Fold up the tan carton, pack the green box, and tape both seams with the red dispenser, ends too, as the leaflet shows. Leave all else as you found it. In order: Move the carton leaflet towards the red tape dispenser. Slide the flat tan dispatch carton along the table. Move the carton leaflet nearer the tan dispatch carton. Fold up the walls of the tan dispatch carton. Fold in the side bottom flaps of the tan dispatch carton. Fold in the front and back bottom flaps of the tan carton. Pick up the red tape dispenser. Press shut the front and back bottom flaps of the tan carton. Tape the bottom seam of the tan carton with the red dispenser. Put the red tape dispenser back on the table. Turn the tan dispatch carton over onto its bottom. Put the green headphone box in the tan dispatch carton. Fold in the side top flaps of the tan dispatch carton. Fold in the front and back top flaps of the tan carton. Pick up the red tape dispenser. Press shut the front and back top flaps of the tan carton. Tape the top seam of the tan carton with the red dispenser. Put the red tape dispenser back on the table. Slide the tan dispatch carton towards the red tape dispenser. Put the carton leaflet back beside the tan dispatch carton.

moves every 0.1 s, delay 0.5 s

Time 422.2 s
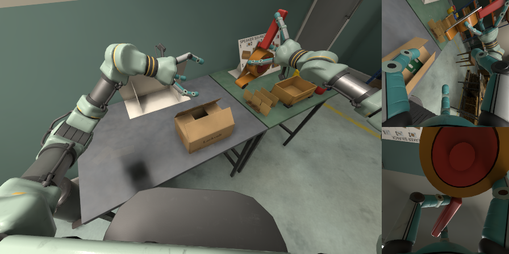C551 R584566418470511595411462476118t500503631i581545641m408549634e624562294 L504577376580547538543412520111t500564647i555469647m445468646e415589313 E503550

R497498497
hold
hold
hold
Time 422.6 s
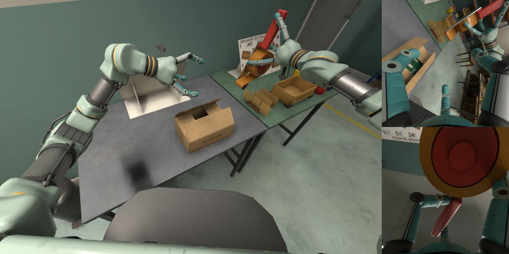C550 R584566418470511595411462476118t500503631i581545641m408549634e624562294 L504577376580547538543412520111t500564647i555469647m445468646e415589314 E503550

hold
R498500498 L499501499
R498506498e497507503 L499507499e503510500
R498514498e497516503 L499515498e503518500
R498524498e497524503 L499524498e502526500
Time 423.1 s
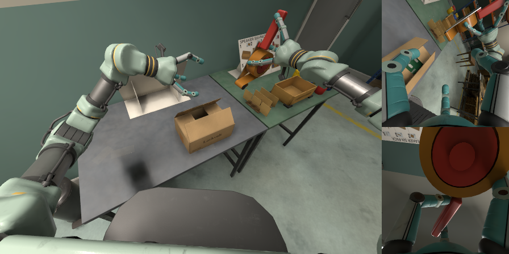C550 R584566418470512595411461477118t500503631i581545641m408549634e624562294 L504577376580547538543412520111t500564647i555469647m445468646e415589314 E503550

R498530498e497530503 L499530499e501530499
R498528498e497528503 L499529499e501529500
R498526498e497527503 L499528499e501529500
R498523498e497526503 L499525498e502527501
R498523497e498525503 L499524498e502527501
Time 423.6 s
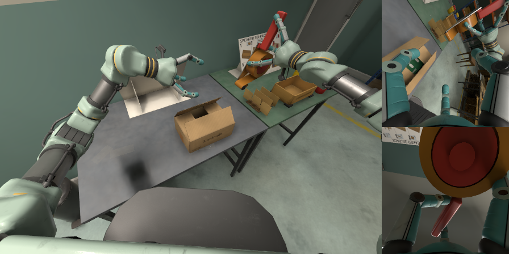C550 R584567418470512595411461477118t500503631i581545641m408549634e624562295 L504578376580547538542412520111t500564647i555469647m445468646e415589314 E503550

R498524497e498526503 L499525498e502527501
R499524498e498525503 L499525498e502527501
R499524498e497525503 L499524499e502527501
R499521498e498523503 L499521499e502525501
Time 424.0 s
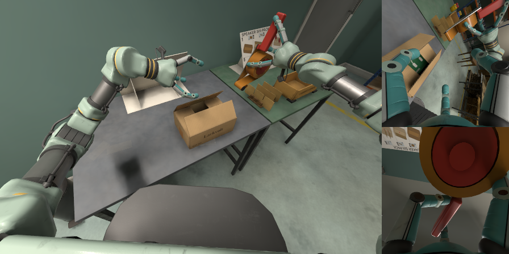C551 R584568418470512595411461477118t500503631i581545641m408549634e624562294 L504579376580547538542412520111t500564647i555469647m445468646e415589313 E503550

R498515498e498518503 L499516499e502520503
R498507498e498510503 L499509498
Re498504502 L499502498
hold
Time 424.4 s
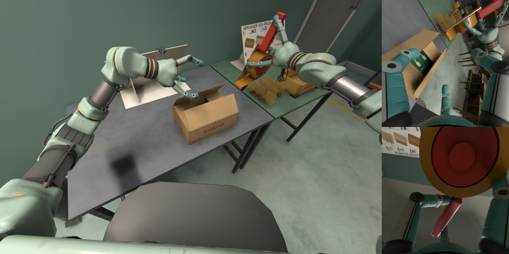C550 R584568418470512595411461477118t500503631i581545641m408549634e624562294 L504579376580547538543412520111t500564647i555469647m445468646e415590313 E503550

hold
hold
hold
R494518494500502501500 L497518498
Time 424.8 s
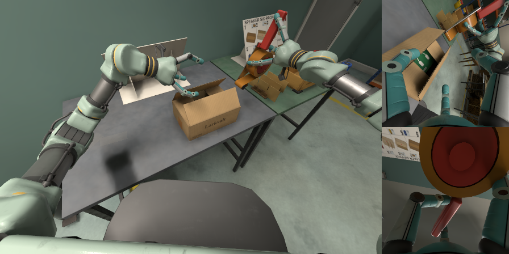C551 R584566418470512595411461477118t500503631i581545641m408549634e624562295 L504577376580547538543412520111t500564647i555469647m445468646e415589314 E503550

R490536490500503502500 L496535498
R489551489499503503500 L496550498
R493548493 L497550499
R494542495 L498547499
R494535495 L499542498
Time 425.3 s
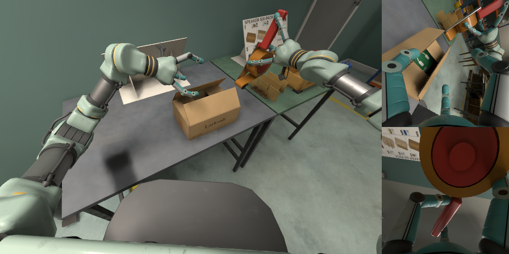C550 R584566418470512595411461477118t500503631i581545641m408549634e624562295 L504577376580547538543412520111t500564647i555469647m445468646e415589314 E503550

R493521495 L500535498i499498500
R492509495 L500529498
R491500495499500502500 L500523499i499495500
R489499495498500504500 L500519499499500500500m500494500
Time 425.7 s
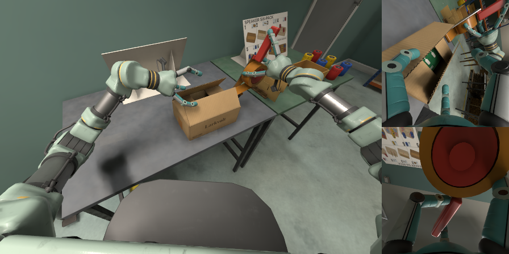C550 R581580416473512595411459480118t500503631i581545641m408549634e622578292 L503591376580547538543412520111t500564647i555469647m445468646e414598309 E503550

R488500495497500507500 Li500489500m498492500
R487501494496500508500 Li501487500m497491500
R489500495497499507500 Li502484500m497489500
Ri499509498m502501500 L502508499i503483500m496487500
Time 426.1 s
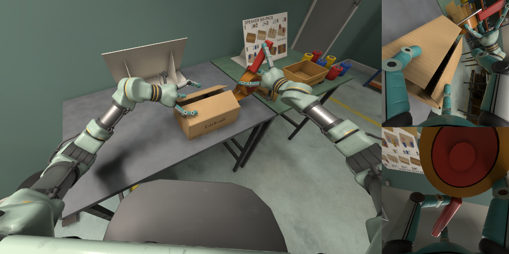C550 R580590415473511596411459480118t500503631i581545641m408549634e619586292 L503603376580546538542411519108t500564647i556476646m445474646e414604305 E503550

R493498497498499504500i502514495m501501499 Li504482500m496486500
Ri504515494m499499499 Li505481499m495485499
Ri502504498m497490501 Li505481499m495484499
Ri499497501m498489503 Li506480498m495484499
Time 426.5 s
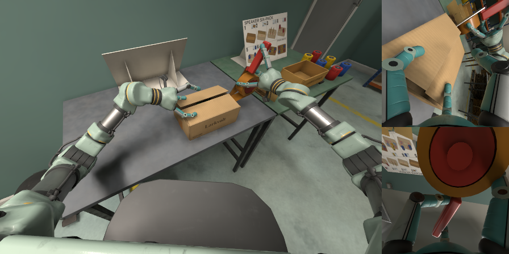C550 R577591413473512595413454481117t500503632i581541642m409552633e618588291 L503606376580546539542411519104t500564647i554479646m446477646e414605304 E503550

Ri498494503m500488506 Li506479497m495483498
Li506479497m494483498
Li506479496m493483498
Li507480496m493483497
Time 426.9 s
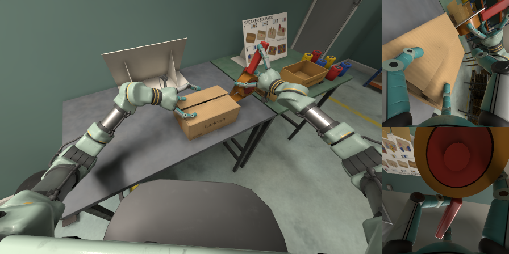C550 R576591413472513595414453481122t500505630i582551639m412560631e618588291 L503606376580546538542411519105t500564647i553475647m447474647e414605304 E503550

R494495497 Lm492483497
R492487497499499503500 Lm492482497
R491478496499499502500 Li508481496m491482497
R490472496500499501500 Li508481495
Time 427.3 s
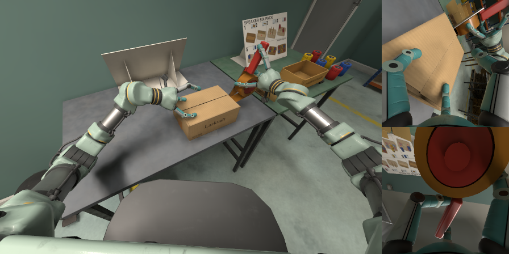C550 R576591413472513595414453481121t500504630i581548640m411559632e618588291 L503605376580546538542411518107t500564647i553471647m448471647e414605304 E503550

R490471495500500501500 Li509481495m490482496
R489472495500500501500
R489472495501499499500 Lm489482496
R488474495502499496500 Li509481495
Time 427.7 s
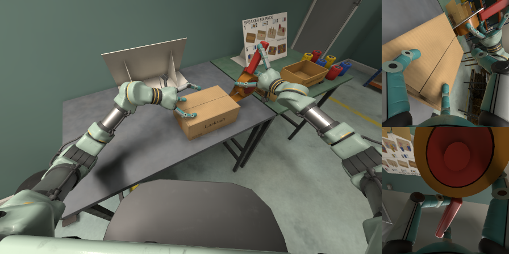C550 R575590413473513595413454481121t500504630i581547641m411559632e618588291 L503605376581545538542411518108t500564647i553469647m447470647e414605304 E503550

R487477495504499492500 L498510498i510481495m488481496
R487477495505500490500
R482478492506499488500 Lm487481496
R473478487507499485500i500498500m499493501 Li510482496
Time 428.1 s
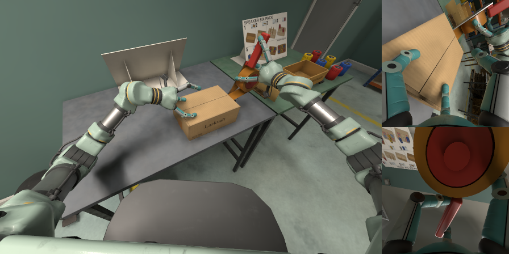C550 R574581412473512596412457481121t500504630i581547641m411559632e619585292 L503605376581545538542411518108t500564647i553468647m447470647e414605304 E503550

R466483483509500483500i500494502m498493501 Lm487481495
R465492482509500483500i499489503m497491500 Li511482496
R466500483507500487500i499486503m499489502 Li511483496m486480495
R465503482505500490500i498485504m501487504 Lm486480494
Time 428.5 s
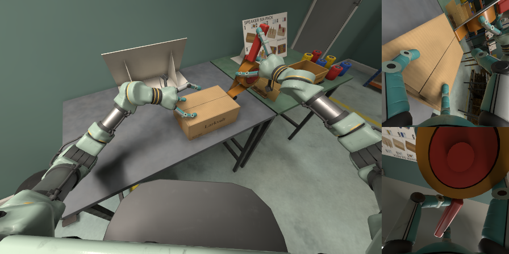C550 R571574411474509596408469478122t500505629i581548641m410557632e619582293 L503605377581545538541411518109t500564647i554468646m447469647e414605304 E503550

R462504481503500493500i498486504m504487507
R460505481502500494500 Lm485480494
R459505481501500495500
R459505481501500495500 Li510484496m485480494
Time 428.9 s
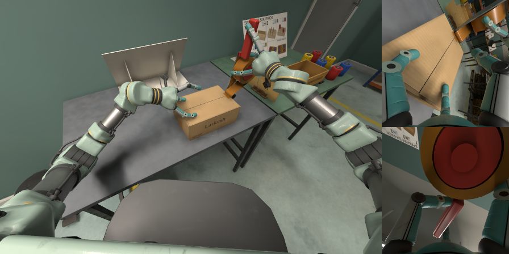C550 R561568406475504597404490475123t500506628i581550640m408554632e617583295 L504605377581545538541411518109t500564647i554467646m447469647e415605304 E503550

R462505482502500495500 L498503500
R469505485502500494500 L496487502m484480494e502492507
R476506489501500495500 L491478510499500499500i510485496m485480494
R482506491500500496500 L484480524502500495500i507490497m490485495
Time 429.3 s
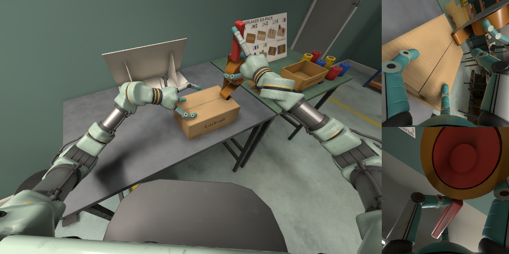C550 R550567400475501597403500475120t500505629i580548641m407551632e613588297 L504605377581545539541411518110t500564647i555467647m447469647e415606304 E503550

R485506492500500497500 L478487536504500492500i499504501m500500499
R487506492500500497500 L474495543505500490500i493513503m510514504
R487506493500500497500e493503503 L473498544505500489500i491514503m513517505
R487506493500500497500e493502503 L472498545506499489500m510514504
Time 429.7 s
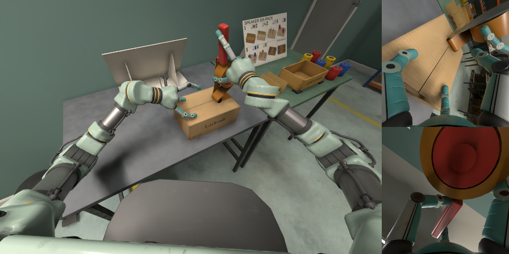C550 R537566393475499597403506476120t500505629i580547641m407551632e606592300 L503604377580546538542411519119t500564647i558463646m440464646e415605305 E503550

R486506493500500497500 L476502538505499490500m506507502
R487506493500500497500 L485510525t500499500
R486506493500500496500 L493519511
R486506493501500496500 L498523502
